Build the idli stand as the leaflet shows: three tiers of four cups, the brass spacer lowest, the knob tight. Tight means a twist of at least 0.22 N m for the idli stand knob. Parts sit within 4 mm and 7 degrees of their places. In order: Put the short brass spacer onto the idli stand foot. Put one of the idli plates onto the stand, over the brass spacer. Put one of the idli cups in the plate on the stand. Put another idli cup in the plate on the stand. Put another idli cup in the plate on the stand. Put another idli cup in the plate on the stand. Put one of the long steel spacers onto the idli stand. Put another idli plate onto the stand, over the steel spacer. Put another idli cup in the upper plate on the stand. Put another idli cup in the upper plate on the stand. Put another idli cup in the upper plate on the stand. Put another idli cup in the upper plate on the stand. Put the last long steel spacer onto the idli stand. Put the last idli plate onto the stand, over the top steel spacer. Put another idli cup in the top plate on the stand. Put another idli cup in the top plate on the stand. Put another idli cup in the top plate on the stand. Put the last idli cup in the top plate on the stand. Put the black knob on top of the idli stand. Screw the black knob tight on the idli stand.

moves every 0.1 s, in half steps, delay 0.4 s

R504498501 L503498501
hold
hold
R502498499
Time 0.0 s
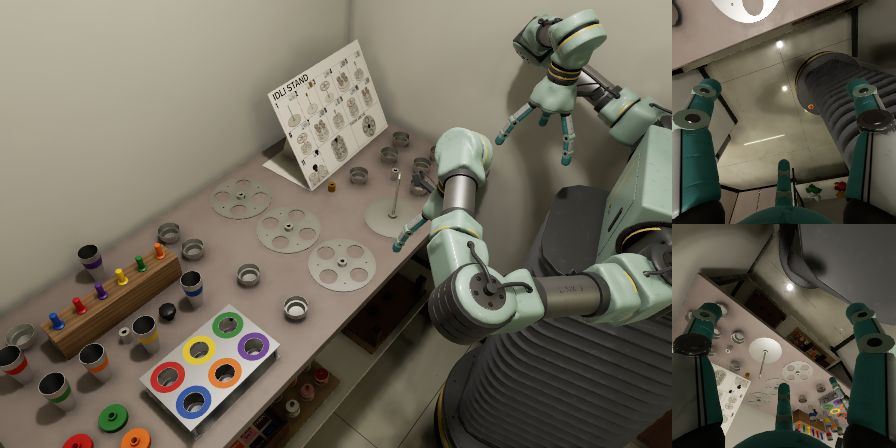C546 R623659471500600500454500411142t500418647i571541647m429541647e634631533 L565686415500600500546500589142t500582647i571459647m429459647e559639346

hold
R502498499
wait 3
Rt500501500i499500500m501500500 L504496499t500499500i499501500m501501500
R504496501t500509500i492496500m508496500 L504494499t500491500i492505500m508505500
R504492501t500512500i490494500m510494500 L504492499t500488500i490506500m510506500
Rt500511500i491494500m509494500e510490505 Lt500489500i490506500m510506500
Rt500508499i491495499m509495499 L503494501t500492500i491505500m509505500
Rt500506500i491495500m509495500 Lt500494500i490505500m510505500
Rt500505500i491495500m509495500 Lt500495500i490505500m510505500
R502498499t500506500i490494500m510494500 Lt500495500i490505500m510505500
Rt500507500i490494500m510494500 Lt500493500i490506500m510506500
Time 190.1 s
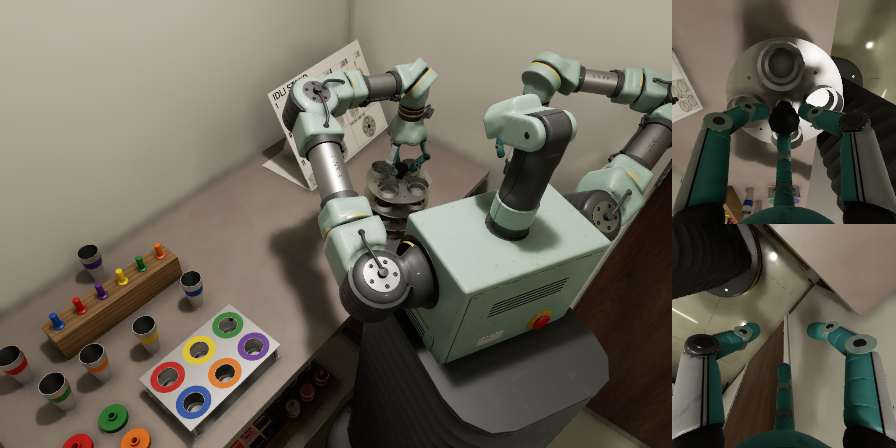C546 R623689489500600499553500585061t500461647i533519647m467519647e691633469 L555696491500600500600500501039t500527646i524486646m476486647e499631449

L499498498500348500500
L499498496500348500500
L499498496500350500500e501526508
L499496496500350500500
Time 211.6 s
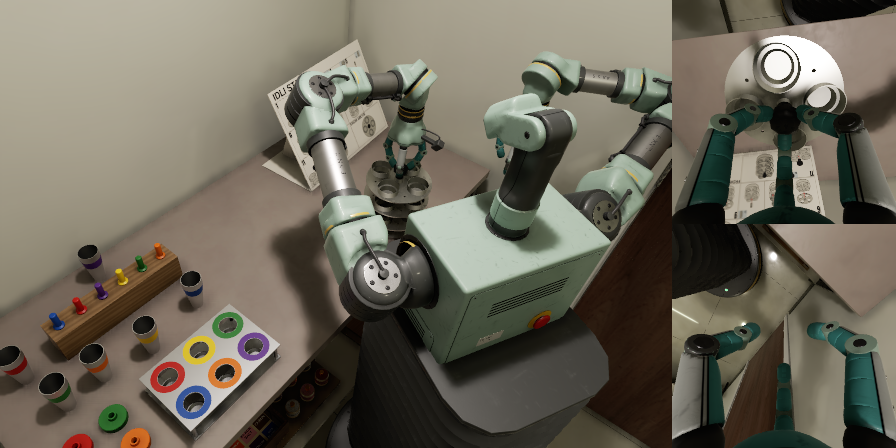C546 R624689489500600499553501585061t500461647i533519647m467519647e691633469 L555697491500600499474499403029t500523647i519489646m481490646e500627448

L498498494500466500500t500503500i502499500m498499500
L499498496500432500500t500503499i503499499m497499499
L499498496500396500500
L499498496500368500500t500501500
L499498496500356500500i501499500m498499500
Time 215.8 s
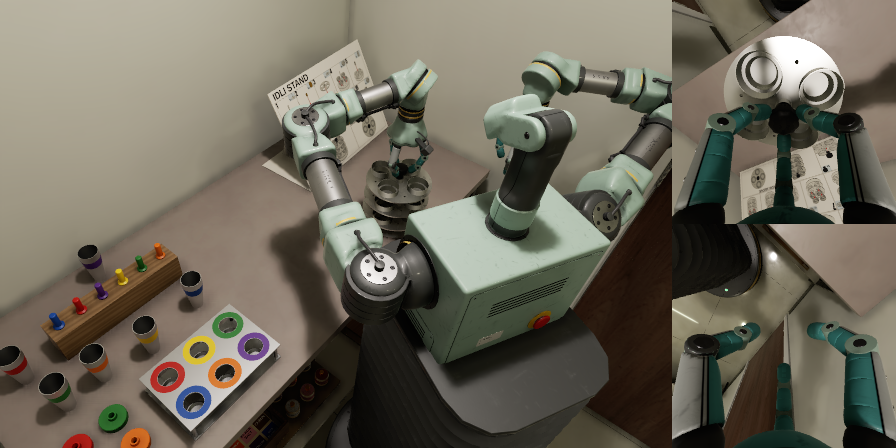C546 R623689489500600499553500585061t500461647i533519647m467519647e691633469 L555697491500600500438500421033t500524647i521488647m479488647e497647452

L499508496500612500500t500474487i472517481m528514482
L499506498500616500500t500473486i469519479m530515480
L499506498500620500500t500471484i467521476m533517477
L499506498500620500500t500470483i466522474m534518475
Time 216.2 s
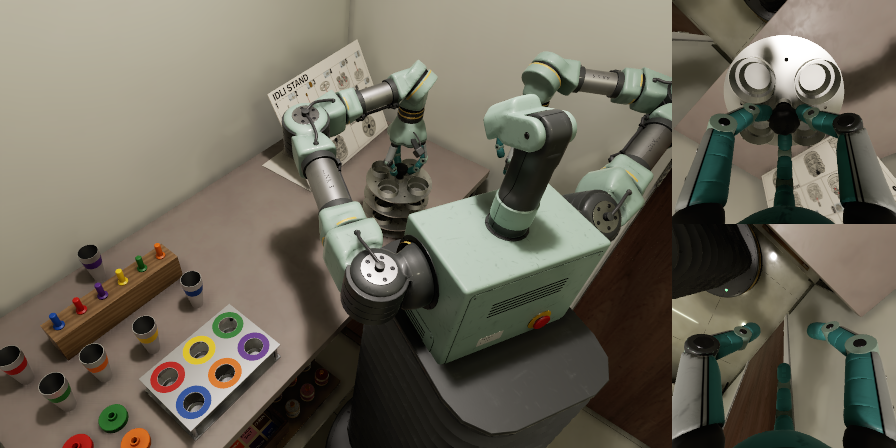C546 R623689489500600499553500585061t500461647i533519647m467519647e691633469 L555698491501600500416501446029t500523647i519488646m481490646e497645452

L499508498500620500500
L499508498500620500500
L499508496500620500500
L499508496500622500500
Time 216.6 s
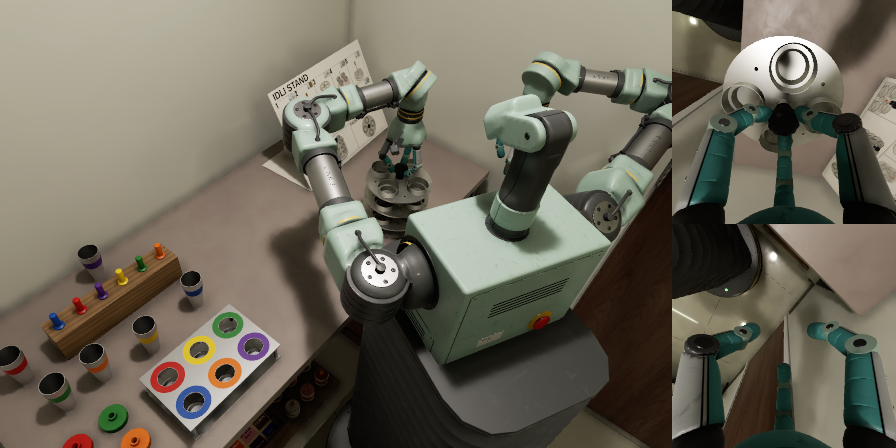C546 R624689489500600499553500585061t500461647i533519647m467519647e691633469 L555698491500600500400500507028t500522646i519488646m481490646e497641451

L499506496500622500500
L499508496500620500500i467523474m535517475
L499508496500620500500
L499508496502620499500
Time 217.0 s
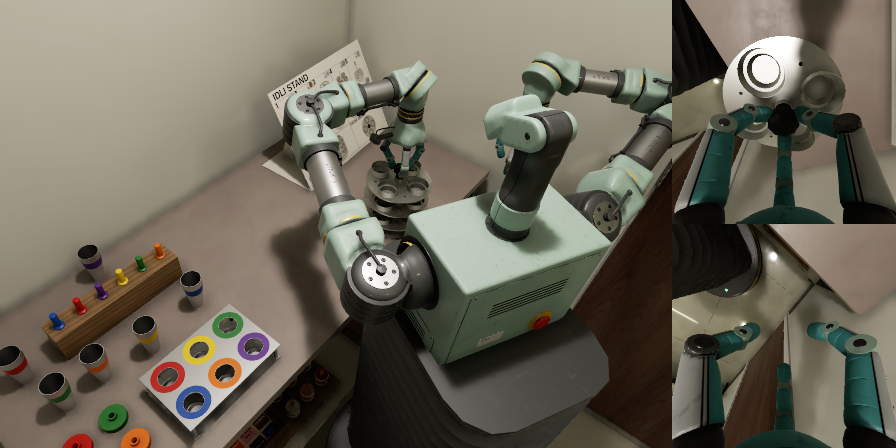C546 R624689489500600499553500585061t500461647i533519647m467519647e690633469 L555698491500600500426500567028t500521646i519488646m481490646e497638451

L499508496500620500500
L499508496500620500500
L497508499500622500500
L497506499500622500500
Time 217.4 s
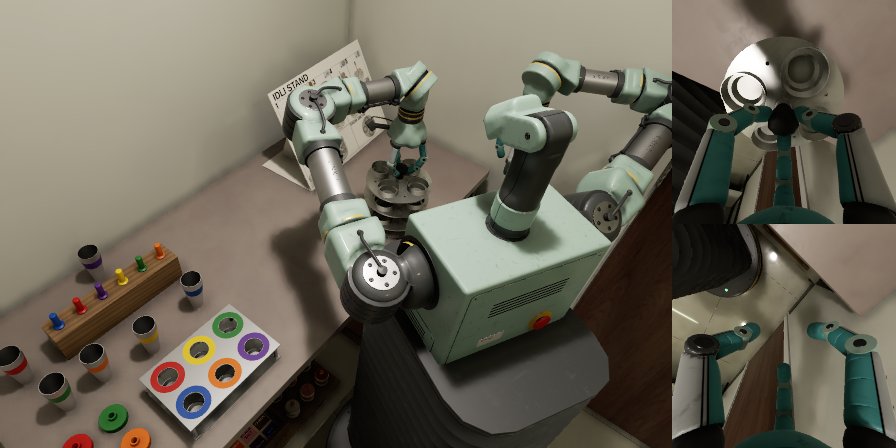C546 R624689489500600499553500585061t500461647i533519647m467519647e690633469 L555698491500600500482500598028t500521646i519488646m481490646e498635450

L497508499500622500500
L497508499500620500500
L497508499500620500500i467524474
L497508499500620500500
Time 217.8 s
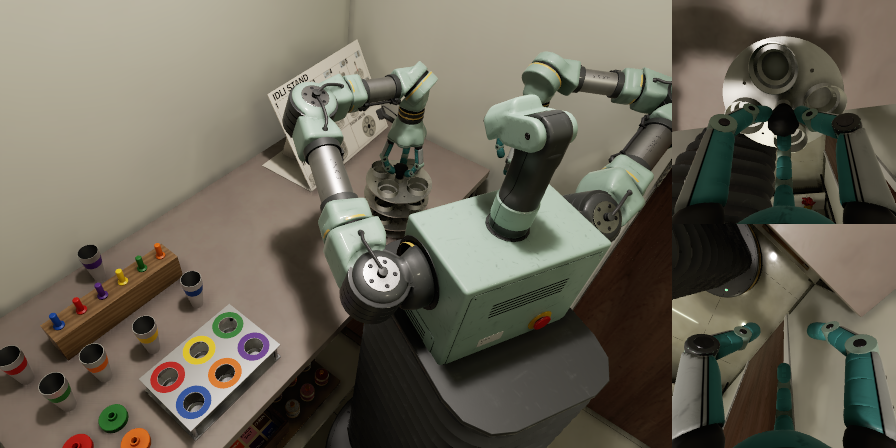C546 R624689489500600499553500585061t500461647i533519647m467519647e690633469 L555698491500600500553500585028t500521646i519488646m481489646e499632449

L497508499500622500500
L497508499500622500500i468525474m536516475
L497508499500622500500
L497508499500622500500
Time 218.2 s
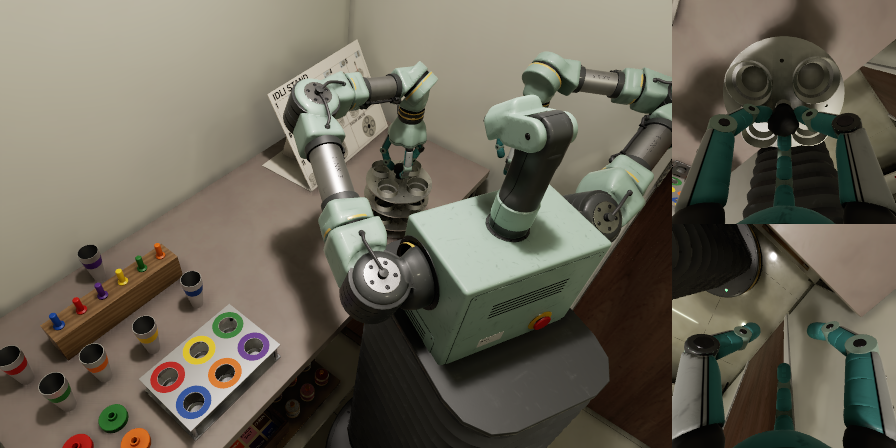C546 R624689489500600499553500585061t500461647i533519647m467519647e690633469 L555698491500600500591500542028t500521646i519487646m481490646e499630449

L497508499500618500500
L499508498500598500500
L499498498500474500500i471527474m538513475
Li472529475m540511475
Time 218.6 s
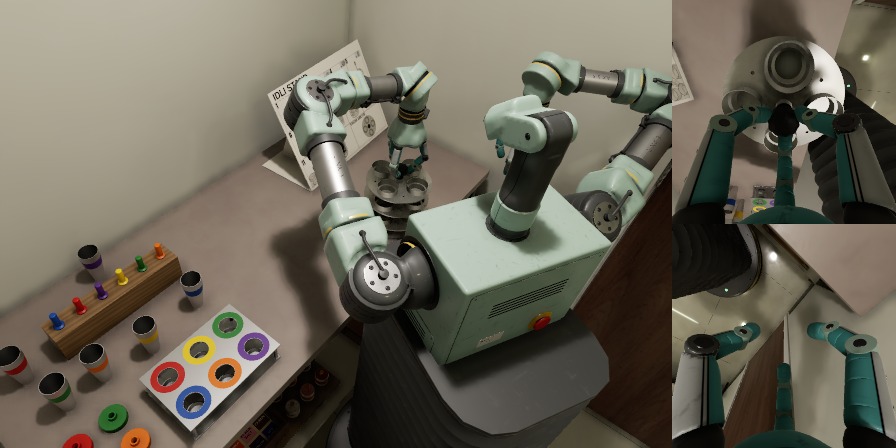C546 R624689489500600499553500585061t500461647i533519647m467519647e690633469 L555698491500600500598500478028t500521646i518487646m480491646e500629449

hold
hold
hold
L500502500500498500500t500471483i467525474m535515476
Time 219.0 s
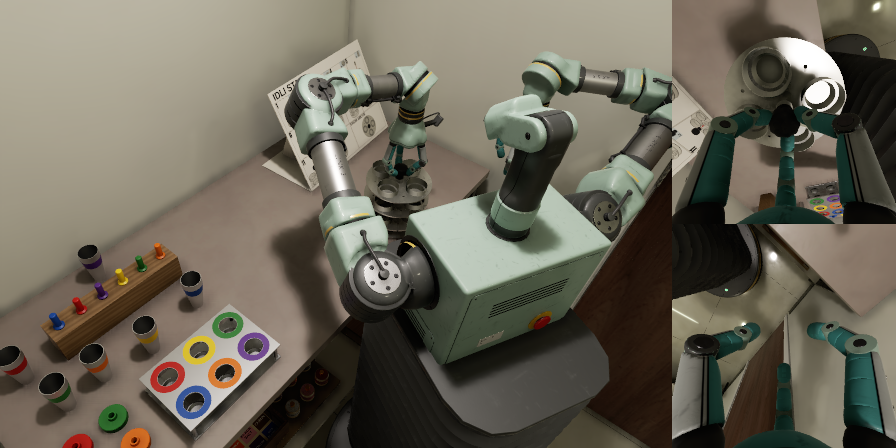C546 R624689489500600499553501585061t500461647i533519647m467519647e690633469 L555698491500600499592500461028t500521646i517487646m480491646e500628448

L500504500500504500500
L500508500500510500500
L500510500500514500500
L500510500500518500500
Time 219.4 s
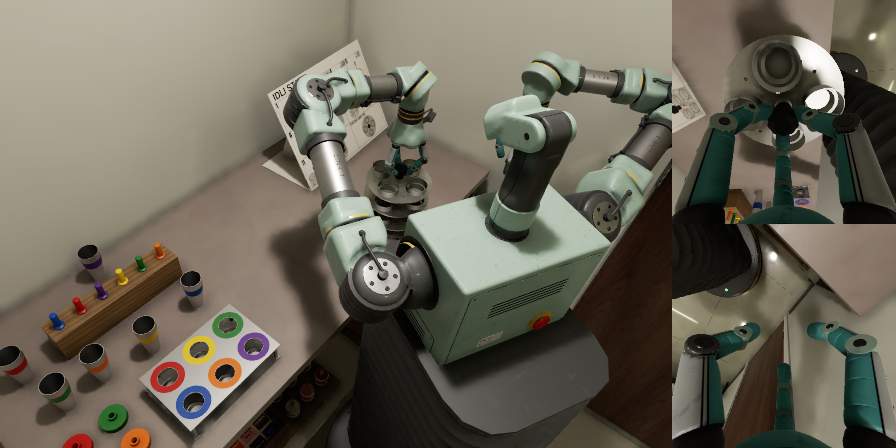C546 R623689489500600499552500585061t500461647i533519647m467519647e691633469 L555698491500600500596500473028t500521646i521489646m483488646e500628448

L500510500500522500500
L500510500500522500500
L499510498500522500500
L499510498500520500500
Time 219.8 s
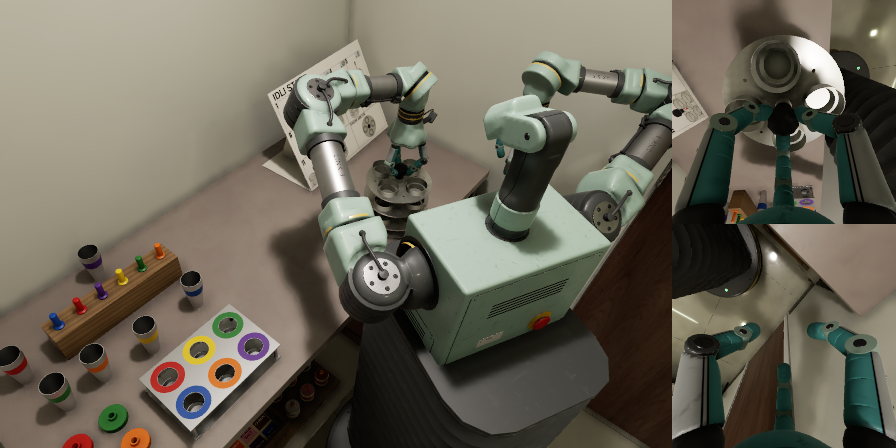C546 R624689489500600499553500585061t500461647i533519647m467519647e691633469 L555698491500600500594500466028t500521646i520488646m482489646e500628448

hold
hold
hold
hold
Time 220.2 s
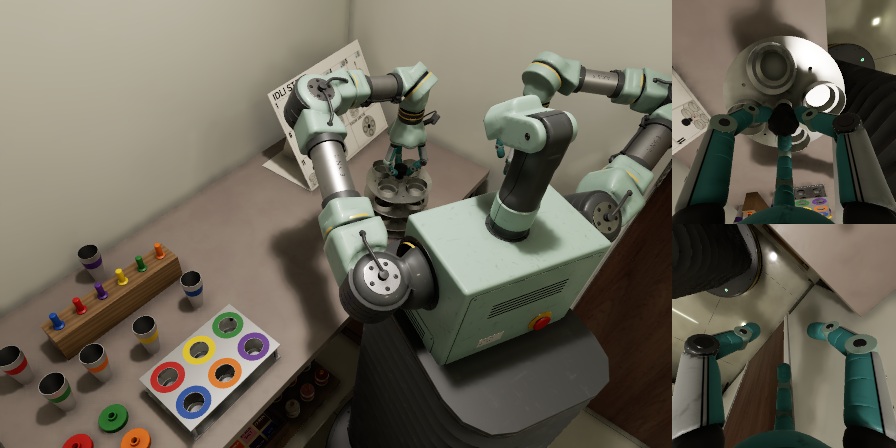C546 R624689489500600499553500585061t500461647i533519647m467519647e690633469 L555698491500600500591500458028t500521646i518487646m481490646e500628448

L499504496t500475487i473525478m533511480
L499500496t500489495i487511493m515505494
L499498496t500501500i500500501m500500501
Lt500502500i502499500m499499500
L498496494t500503500i503499500m499498500
L498492494500502500500t500503499i504499499m498497499
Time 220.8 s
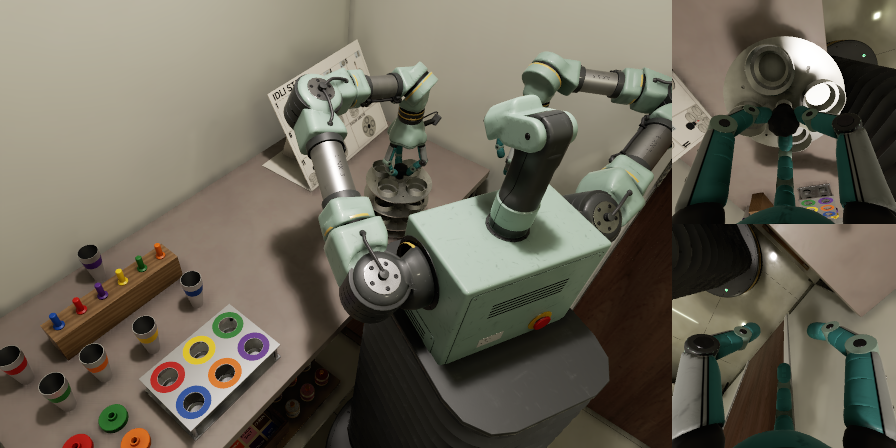C546 R624689489500600499553501585061t500461647i533519647m467519647e690633469 L555698491500600500589500455028t500522646i518487646m480491646e500628448

L499480496t500510500i510496500m492493500
L499466496t500518500i517493500m485490500
L496450495500496500500
L487438492500490500500i510496500
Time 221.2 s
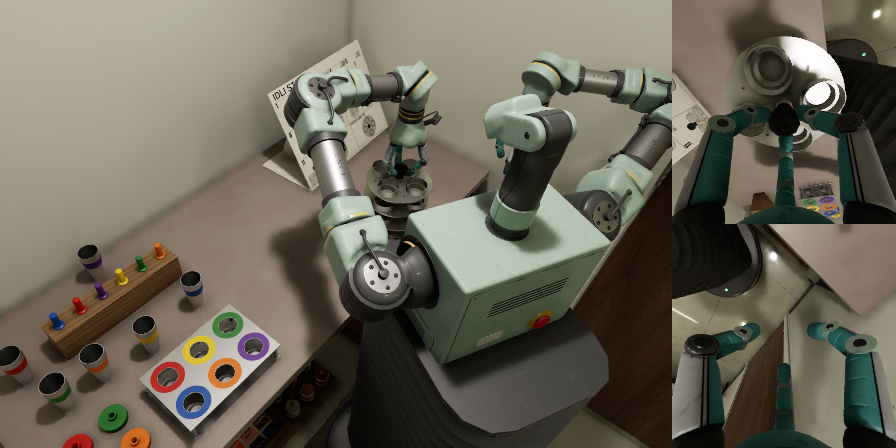C546 R624689489500600499553501585061t500461647i533519647m467519647e690633469 L555698491500600500589500454034t500525646i520485646m477490646e500628448

L464432483500482500500t500503500m497497500
L439432473500476500500
L413436465499474498500
L395442461500472500500
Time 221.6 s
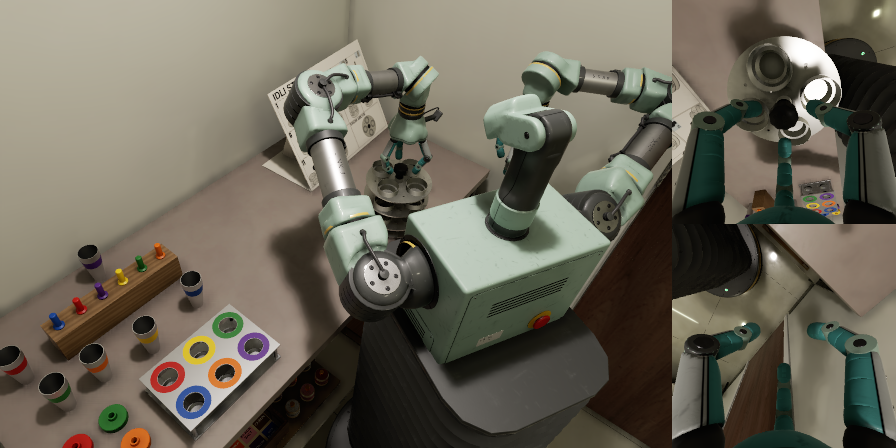C546 R624689489500600499553501585061t500461647i533519647m467519647e691633469 L555693491500600500589500455066t500542646i535479646m465481646e500624447

L385448456500472500500
L384452455500472500500
L392454454500472500500
L403456456498472501500
